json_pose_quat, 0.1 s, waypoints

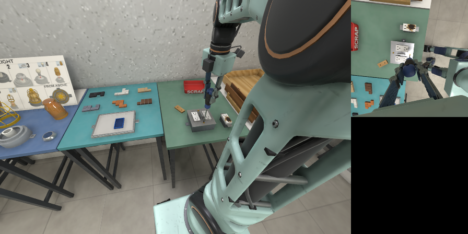R 389 -143 224, 2 -3 -100, -96 -28 -1, 31. Base. Camera -2 114 549, 68 -18 -71, -26 -97 0
{"arm": {"position": [0.389, -0.143, 0.224], "rotation": [0.006, 0.800, -0.600, 0.019], "gripper": 0.031}, "base": [0.000, 0.000, 0.000]}

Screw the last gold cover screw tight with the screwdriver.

{"arm": {"position": [0.388, -0.144, 0.224], "rotation": [0.003, 0.962, -0.271, 0.020], "gripper": 0.001}}
